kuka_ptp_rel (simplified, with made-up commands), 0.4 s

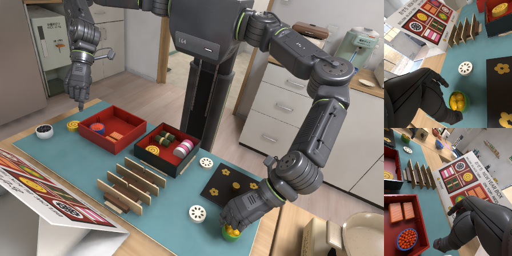R joints 91 52 -105 110 63 -45 33, 534 -150 884, 4 -6 -100, 81 59 0, 37, tips 12 5 105, 12 73 105, 5 37 62, -8 34 55, -18 33 50. L joints 80 59 -107 65 128 -44 -59, 563 398 791, -7 5 -100, -70 71 8, 37, tips 12 -5 104, 13 -74 105, 5 -37 62, -8 -34 56, -18 -33 50. Torso joints 678. Base. Camera 927 381 1281, -75 -31 -59, -48 86 17

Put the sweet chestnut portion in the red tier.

R: PTP_REL {A1 -0.63, A2 3.36, A3 -1.02, A4 -7.45, A5 12.74, A6 4.49, A7 -15.24}
R: GRIP(37.2)
L: PTP_REL {A1 -0.08, A2 -0.05, A3 -0.04, A4 -0.02, A5 -0.19, A6 0.23, A7 0.26}
